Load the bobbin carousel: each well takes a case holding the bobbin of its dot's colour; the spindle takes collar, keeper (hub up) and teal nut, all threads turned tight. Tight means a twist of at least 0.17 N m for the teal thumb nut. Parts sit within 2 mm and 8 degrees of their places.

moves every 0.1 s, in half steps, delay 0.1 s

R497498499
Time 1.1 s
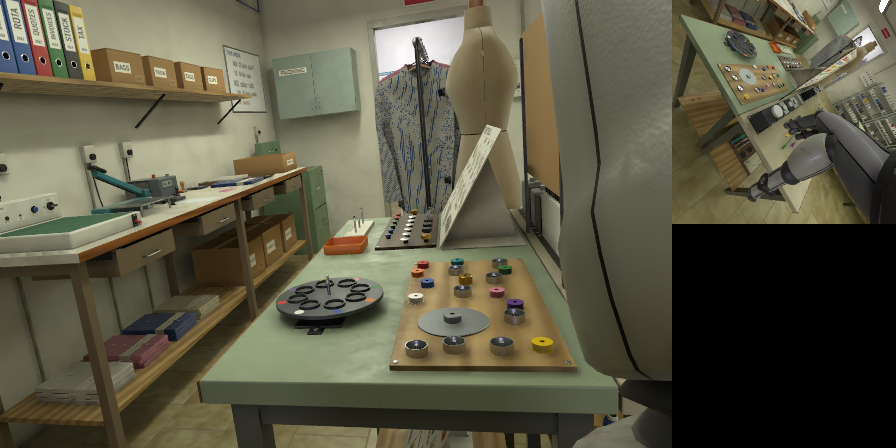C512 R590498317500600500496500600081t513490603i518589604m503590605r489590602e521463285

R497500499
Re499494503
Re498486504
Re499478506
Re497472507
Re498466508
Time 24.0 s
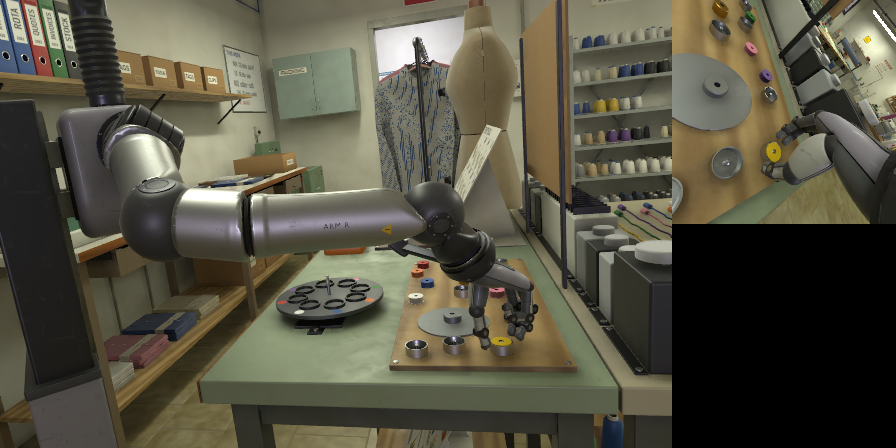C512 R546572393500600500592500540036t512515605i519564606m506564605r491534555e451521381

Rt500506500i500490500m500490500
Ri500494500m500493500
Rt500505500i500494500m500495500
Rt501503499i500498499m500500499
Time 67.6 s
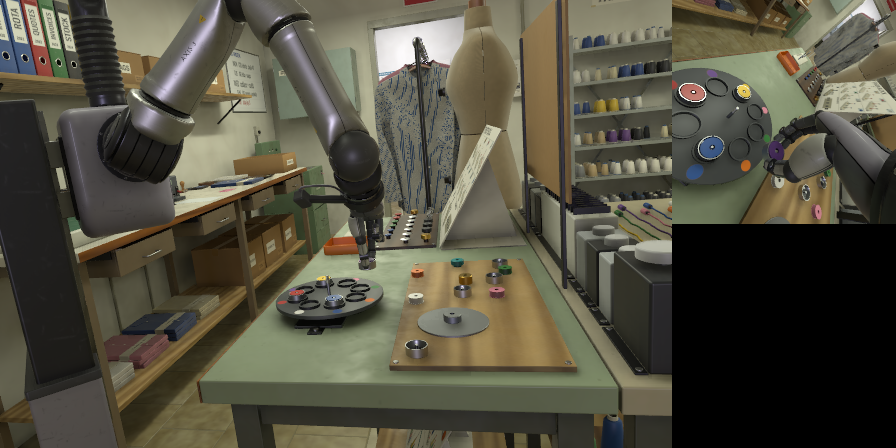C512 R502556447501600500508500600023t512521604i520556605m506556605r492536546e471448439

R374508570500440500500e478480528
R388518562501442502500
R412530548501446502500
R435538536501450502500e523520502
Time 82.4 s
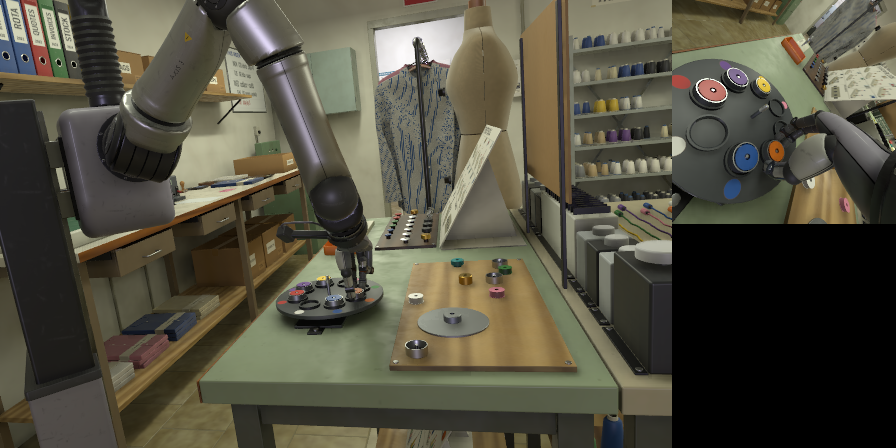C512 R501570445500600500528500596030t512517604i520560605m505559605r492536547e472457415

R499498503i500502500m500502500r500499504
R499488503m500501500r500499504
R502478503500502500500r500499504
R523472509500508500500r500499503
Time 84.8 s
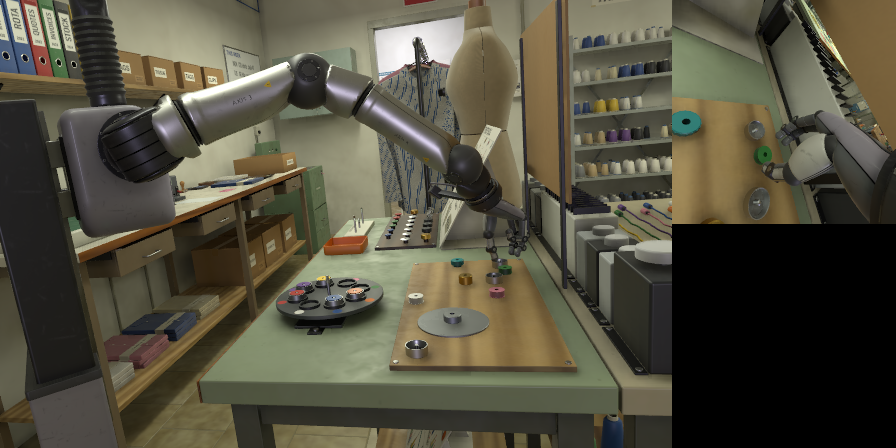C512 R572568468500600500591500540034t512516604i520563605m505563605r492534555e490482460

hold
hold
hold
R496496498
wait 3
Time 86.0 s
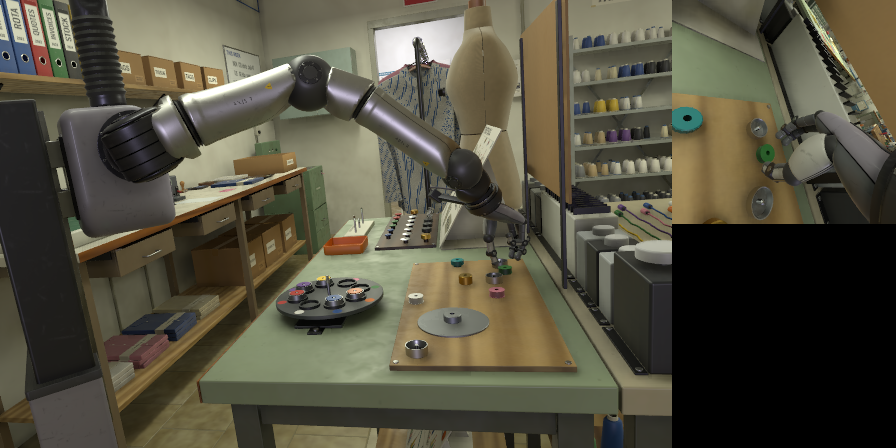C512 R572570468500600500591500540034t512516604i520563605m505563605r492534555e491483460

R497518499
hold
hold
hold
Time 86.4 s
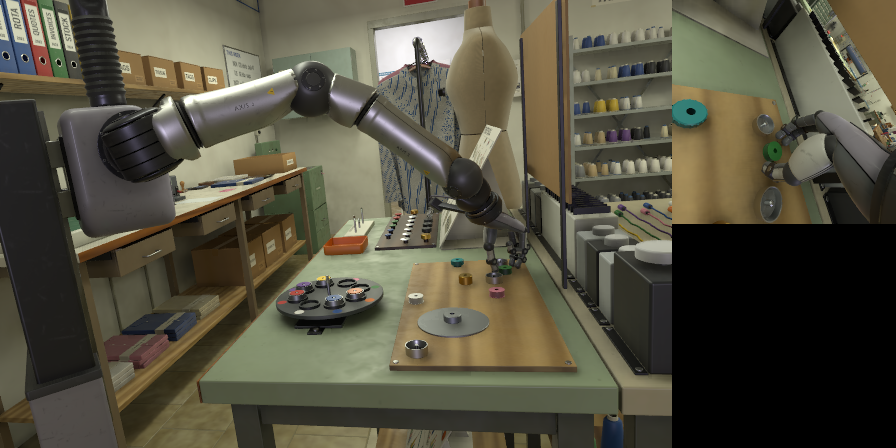C512 R572574468500600500591500540034t512516604i520563605m505563605r492534555e492486459

R497498502t500503500i500496500m500497500
Rt500511500i500489500m500489500
Rt500509500i500491500m500491500
Rt501504500i499499500m500499500
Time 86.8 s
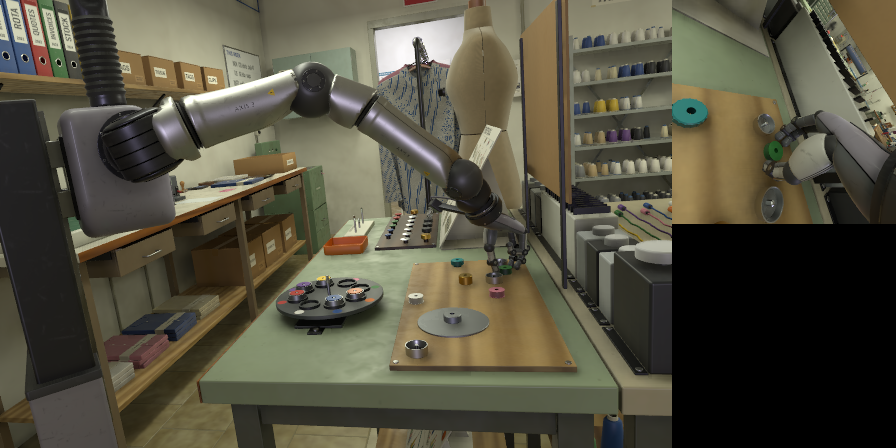C512 R572574468500600500591500540022t512522604i520556605m505557605r492534555e492486459

Rt501507498i499498499m500499499r500500498
Rt501510497i499496498m500497498
R498496501r500500497
R497488499i499493498m500495498
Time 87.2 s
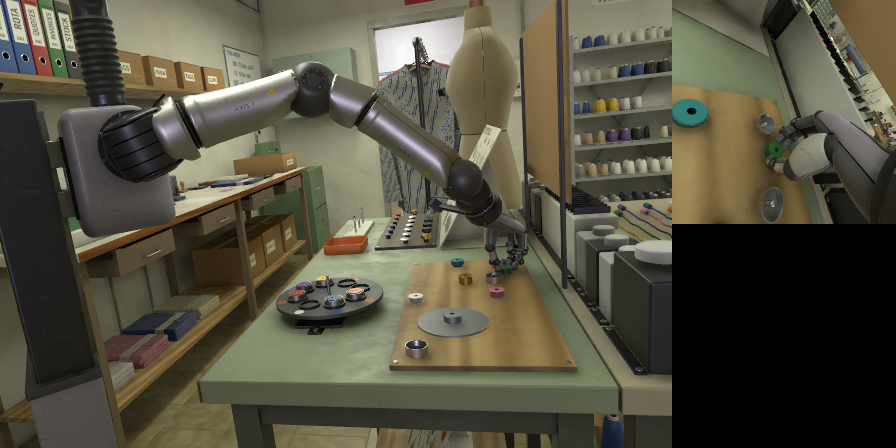C512 R572574468500600500591500540019t513525604i520556605m505556604r492534554e492486459

R497478502m500495499r500500498
R498464511500498500500i499494499r500500498
R498456523500496500500t501509498m499497499r500500498
R499460539498492501500
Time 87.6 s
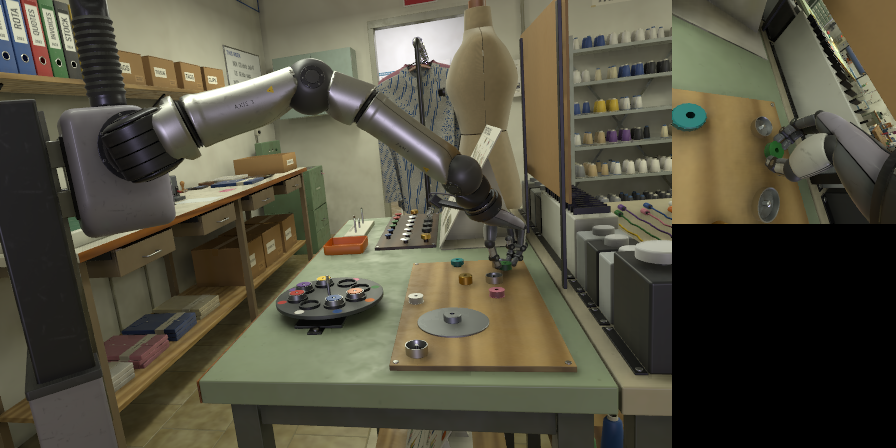C512 R572570469500600501591500541019t512524604i520555605m506555605r492534551e491483460

R499472548498490501500r500500498
R499484543500488500500
R499494532500490500500
R497498518t500509498r500501499
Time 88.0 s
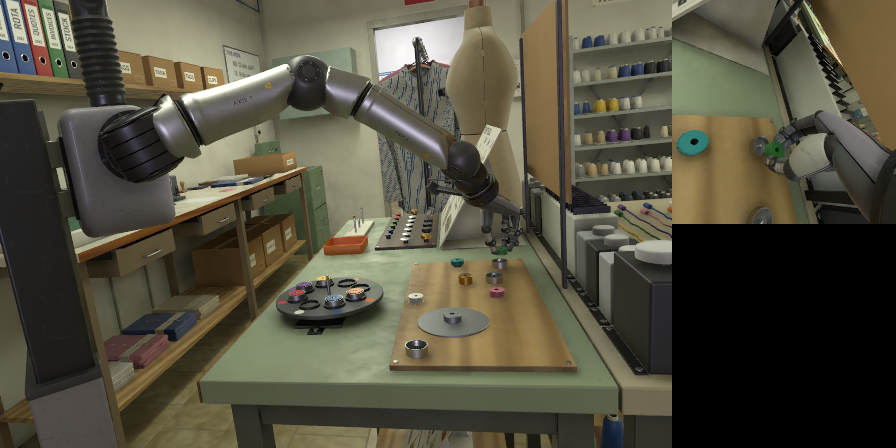C512 R572566476500600500589500546018t513524604i520556605m505555604r492534549e490483463

hold
hold
hold
Rr500501499
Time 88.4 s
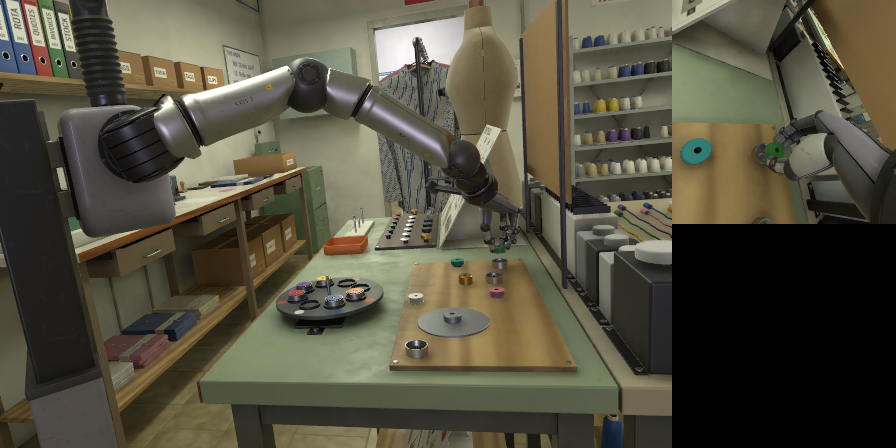C512 R572566477500600500588500548018t512524604i520556605m505555604r492535548e490483464

hold
R498502501t501511497i499494498m500495499
R497510502i499493498r500501499e500510504
R497518502t501512496i499492498m500494498e504516502
R497522502e504518502
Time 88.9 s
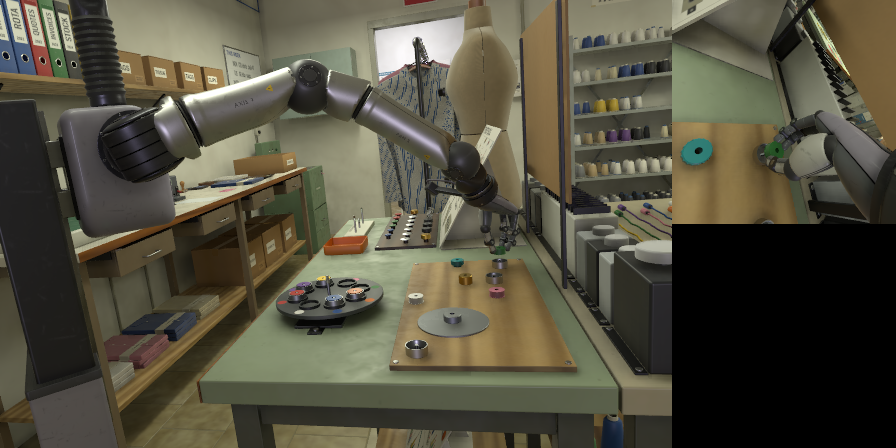C512 R572568478500600500588500548018t512524604i520555605m505555605r492536547e490485464

R498520501
R497518499
R497510499t500506498i500496499m500497499
Rt500501500i500501500m500500501
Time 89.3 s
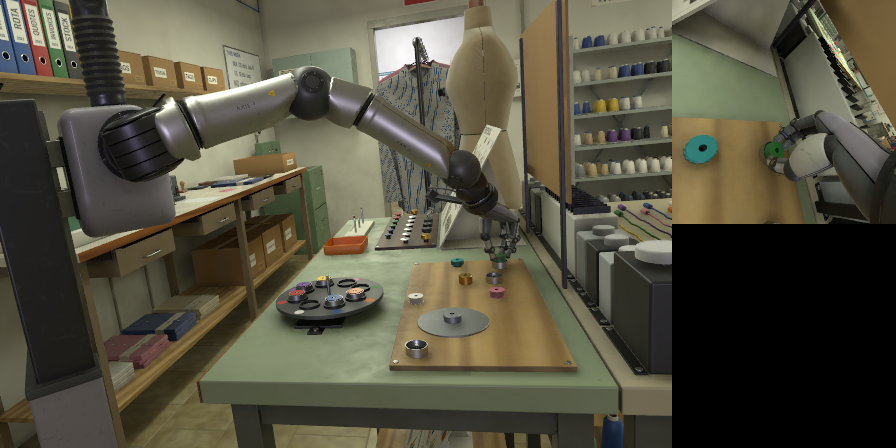C512 R572571478499600500588500548018t512524604i520555605m505555605r492536546e490487464

Rt500499500i500502500m500502500
Rt500498500i500503500m500503500
Rt500497500i500504500m500504500
Rt500496500m500504500
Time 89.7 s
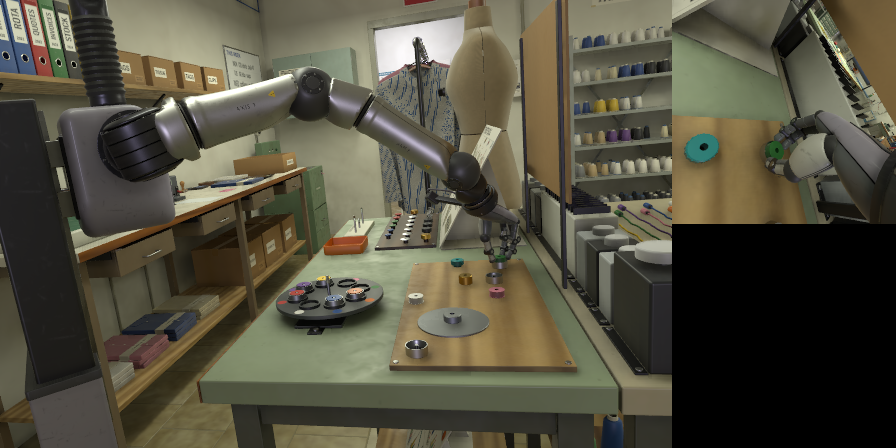C512 R572571478500600500588500548024t512522604i520558605m505557605r492536546e491487464

Rr500500501
Ri500501500m500502500r500499504
R498500501t501496500i500504500m500504500r500497505
R501504502r500498506
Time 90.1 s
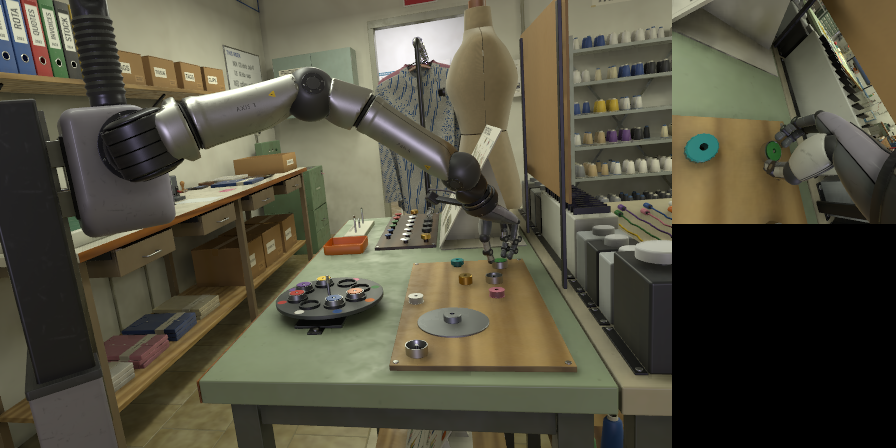C512 R572571478500600500588500548031t512518604i520561605m505561605r492535550e491487464

R501508502m501503500
R500510500t500498500r500500503
Rt500504500i500492500m500492500r500500502
R498502501i500490500m500490500r500500502
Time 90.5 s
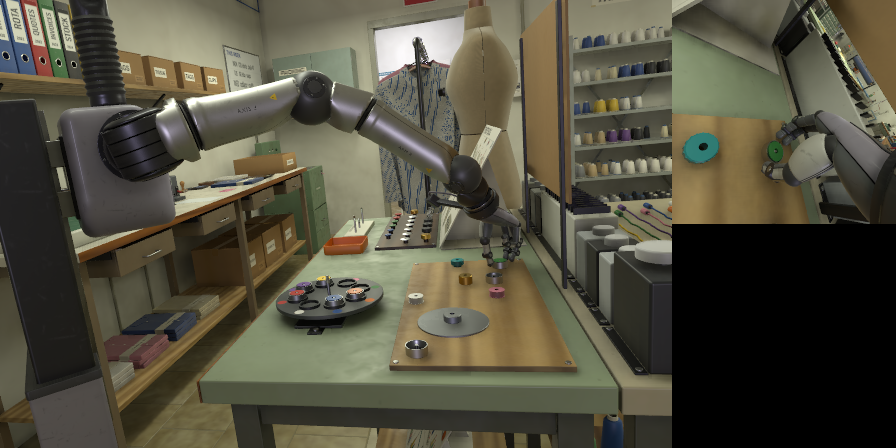C512 R573573478499600500588500548036t512515604i520564605m505564605r492534554e491489464

Rt500504501i500495500m500495500
Rt500503501i500496500m500496500
Rt500503500i500498500m500499500
Rt501508498i499496499m500497499r500500498
Rt501513496i499494498m500495497
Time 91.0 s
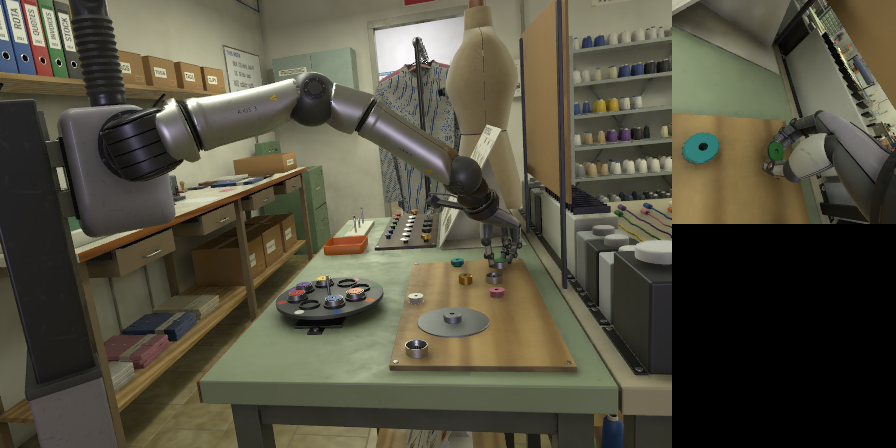C512 R573573478500600500588500548024t513519605i520556606m505556605r492534555e491489464

Rm500494498r500500497
R497492499t501514497i499492498m500493498
R497482499r500500498
R486470497r500500498
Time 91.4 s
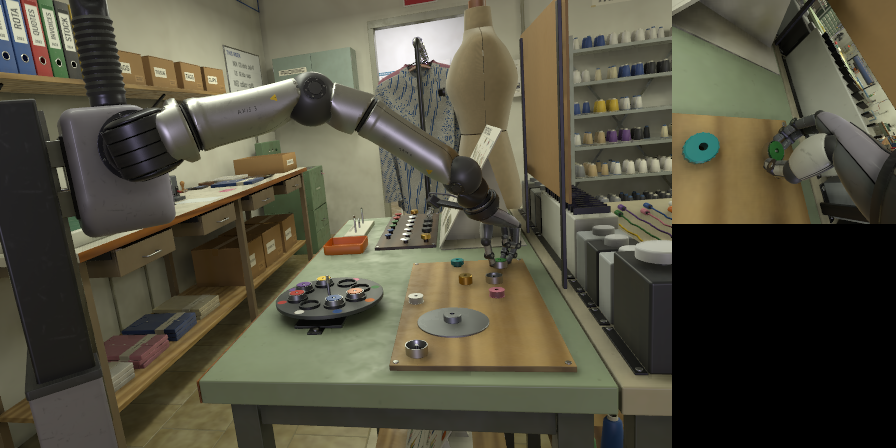C512 R573573478500600500588500548023t513520604i520555605m505555605r492534552e491489464

R468462490500496500500r500500498
R441460481
R412462470500494500500r500500498e476394451
R389466463500492500500e471386417
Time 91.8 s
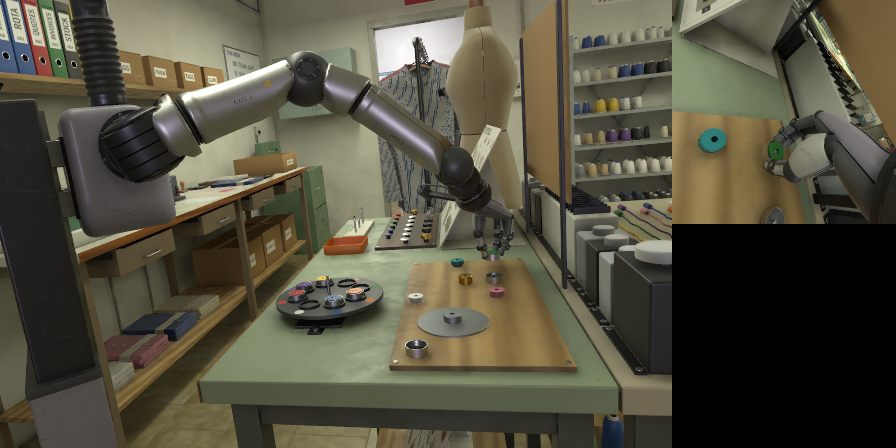C512 R567568475500600500587500549023t513520604i520555605m506555605r492534550e490481462

R368470460500492500500e464390388
R354474460501490502500r500501498e456402412
R343480457499488503500e444412467
R341484454498490501500e440424517
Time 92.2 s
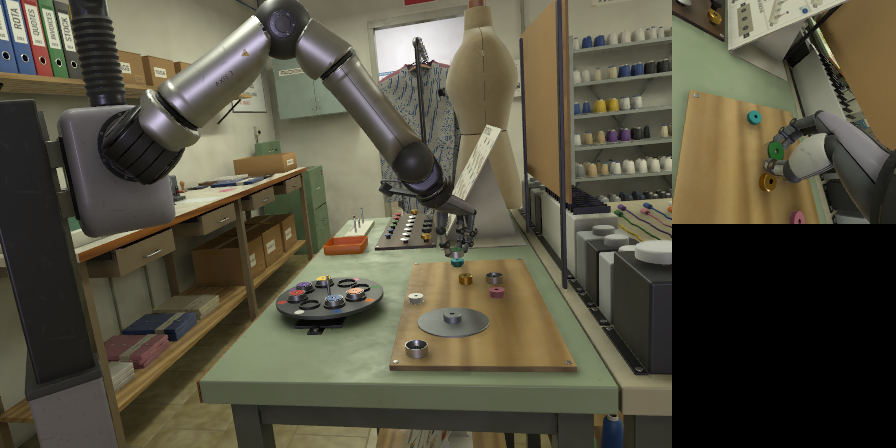C512 R544563468500600501584500553023t513520604i520555605m506555605r492535548e482459447

R343488450497490499500e442436532
R351494448499492498500r500501499e451450527
R364500449500492500500e463466524
R382504456500494500500e476484534
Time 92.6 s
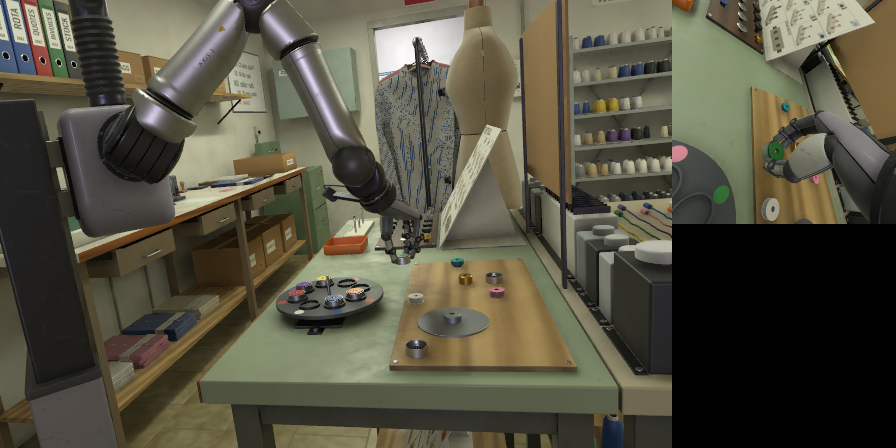C512 R521562462500600500582500558023t513520604i520555605m506555605r492536547e475451451

R403508467498494501500e487500539
R427512478498494501500e497506533
R450512484498494501500e504512526
R469510489500494500500e507512519
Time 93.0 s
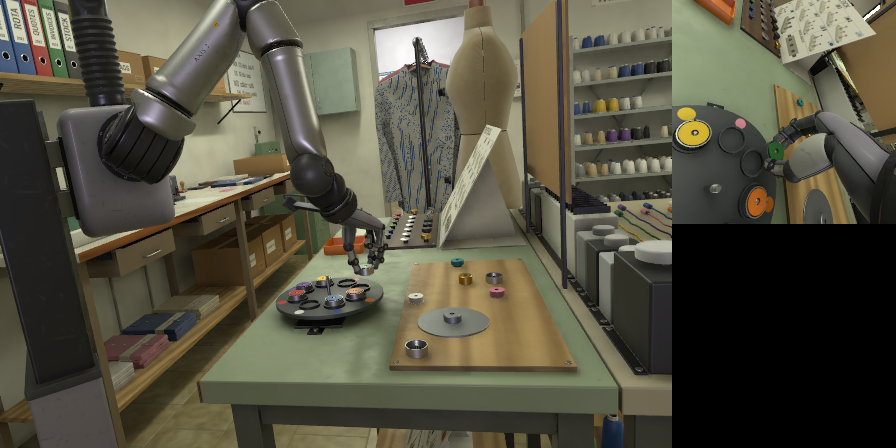C512 R505563456500600500579500561023t513520604i520555605m506555605r492536547e472450457

R484506494
hold
hold
hold
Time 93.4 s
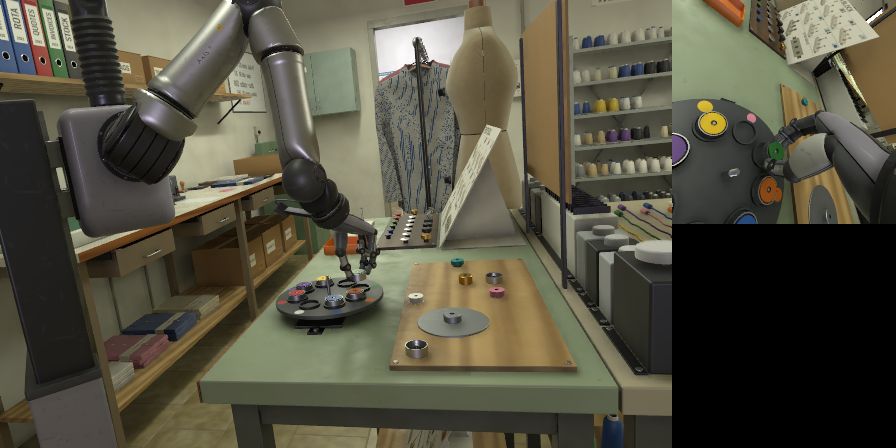C512 R503565455500600500578500563023t513520604i520555605m506555605r492536547e473451459

hold
hold
hold
R499500503
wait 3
R499506503
R502514503e512520519
R502520503e515528528
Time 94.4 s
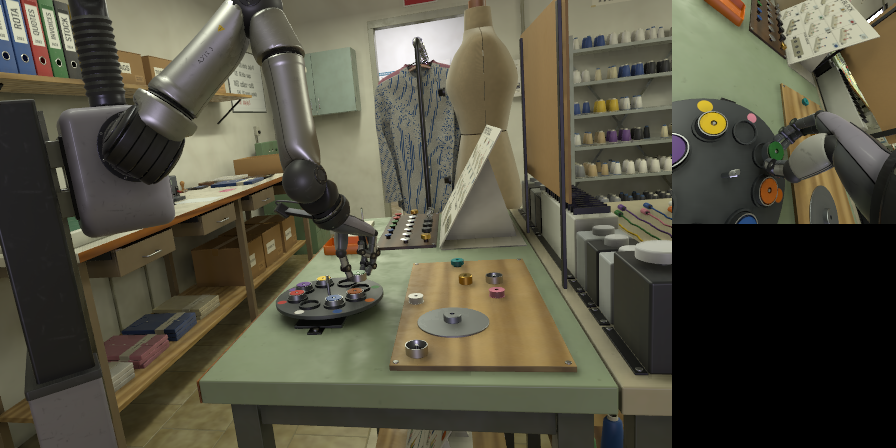C512 R504566455500600500578500562023t513520604i520555605m506555605r492536547e474453460

R499522503e515530531
R499518503e513524520
R498514501t501511498i499495499m499495499
Rt500504500i500498500m500498500
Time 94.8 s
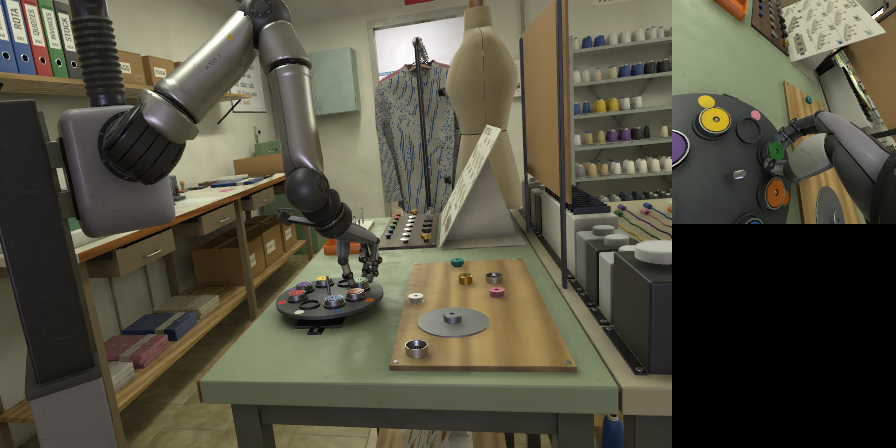C512 R504569455500600500578500562023t512520604i520555605m505555605r492536547e476457463

Rt500499500i500501500m500501500
Rt500498500i500502500m501503500
Rt500497500i500504500m500504500
Rt500497500i500505500m500505500
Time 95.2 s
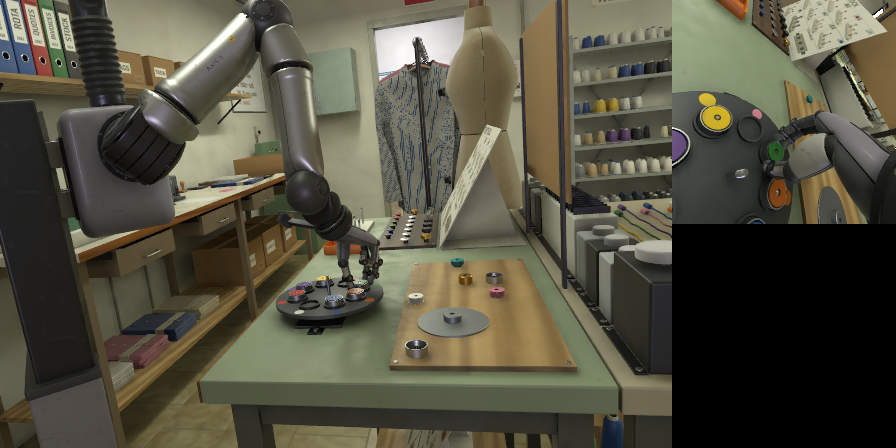C512 R504569455500600500578500562028t512517605i520558606m506558605r492536547e476457464

Ri500505500m500505500r500499504
Rt500500499r500498505
Rt500501500r500498506
Rr500499505
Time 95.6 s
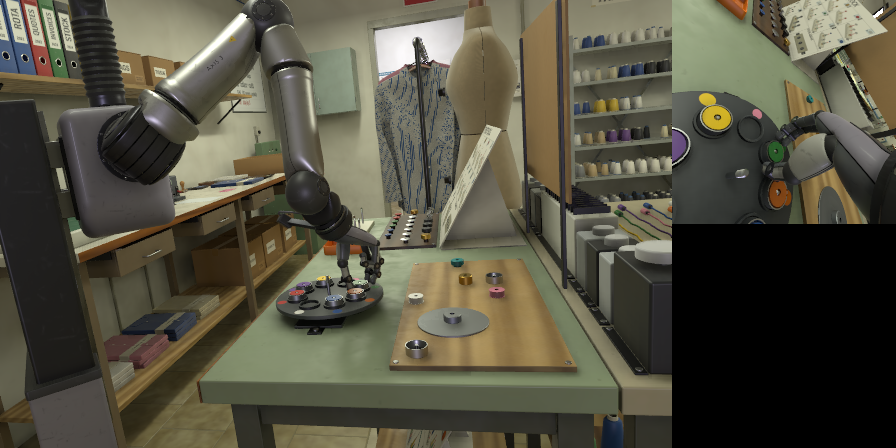C512 R504570455500600500578500563034t512516604i520562606m506562605r492534551e476458464

R498496501
R498488501r500500502
R502478499
R521472489r500500501
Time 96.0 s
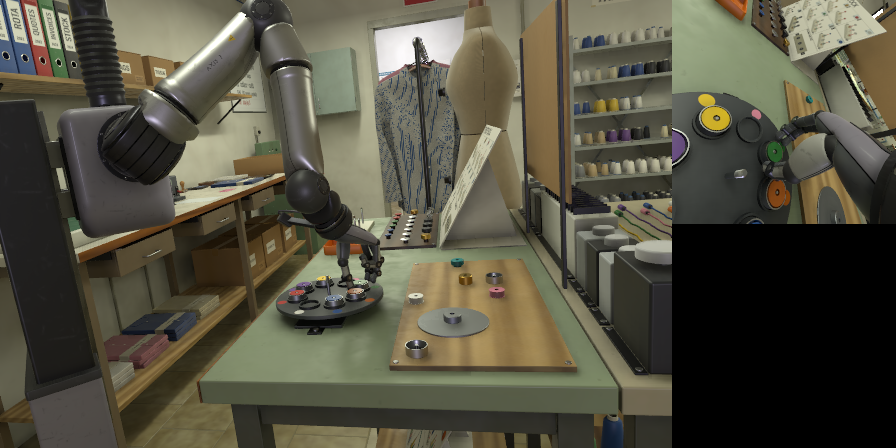C512 R504568455500600500578500563034t512516605i520562606m506562605r492534555e475456463

R547472477
R575480462
R593488453
R592500454
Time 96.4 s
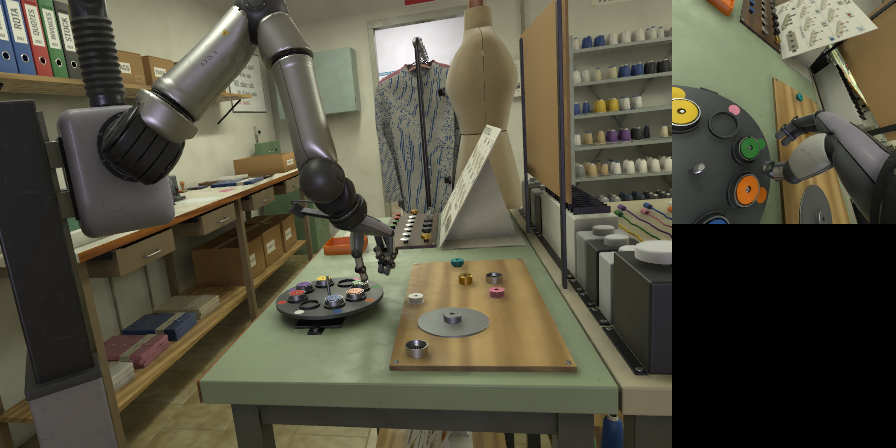C512 R514565450500600500578500563034t512516605i520562606m506562605r492534555e476455458

R579508460
R556514472
R535514480
R517510489
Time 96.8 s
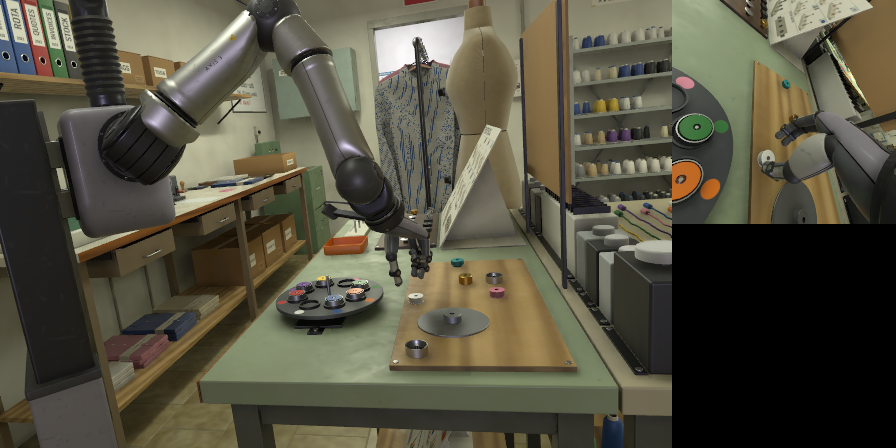C512 R525567444500600500578500563034t512516605i520562606m506562605r492534556e481460453

hold
hold
hold
R498510501
R498520501
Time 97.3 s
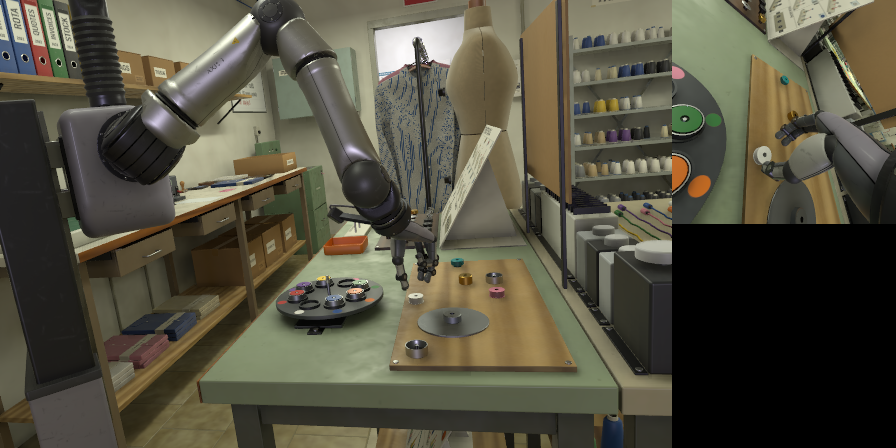C512 R526567444500600500578500562034t512516605i520562606m506562605r492534556e482461453

R498526501
R498526501
R498524501
R498518501t500505500i500495500m500496500
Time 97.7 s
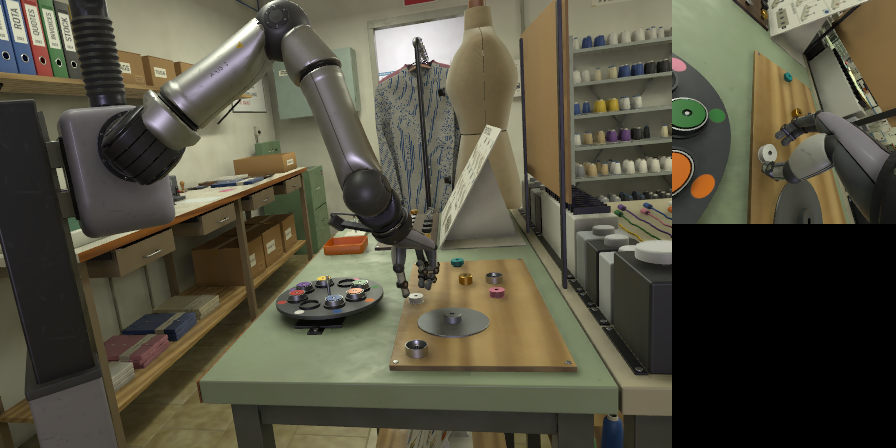C512 R526572444500600500578500563034t512516605i520562606m506562605r492534556e484464452

R498510501t500509500i500491500m500491500
Rt501506499i499497499m500498499r500500499
Rt500503500i500496500m500497500r500501500
hold
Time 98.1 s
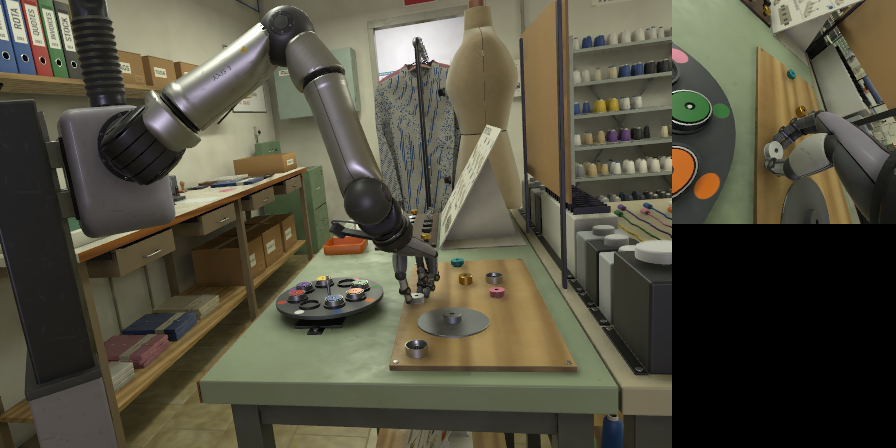C512 R526574444500600500578500562021t513522605i520556606m506557605r492534555e485465452

Rt500505499i500495500m500496500
Rt501507498i499496499r500500497
R498488501t501506498
R498478497t501506498
